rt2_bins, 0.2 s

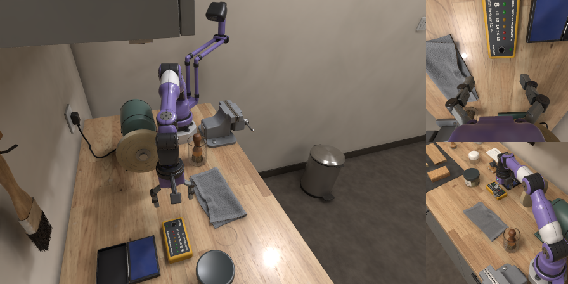R 225 -367 72, 0 0 -100, -71 -70 0, 82. Camera 518 -733 618, -35 72 -59, 89 45 2

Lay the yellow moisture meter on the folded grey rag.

0 128 128 128 128 128 128 0
